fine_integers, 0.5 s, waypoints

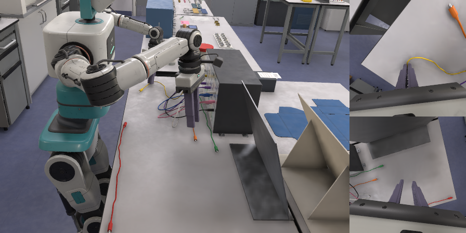R 440 -320 1072, 13 -6 -99, -42 -91 0, 30. L 287 431 880, -8 -12 -99, 80 -60 0, 3. Base. Camera 323 -1235 1593, 6 87 -48, 100 -3 5
44028,-31957,107161,30345,-6683,2129,2982,28731,43148,88021,27475,13665,-1966,320,0,0,0

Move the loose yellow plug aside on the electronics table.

44038,-31968,107149,30340,-6680,2127,2982,28790,43901,88054,27521,13702,-1919,0,-5,0,0
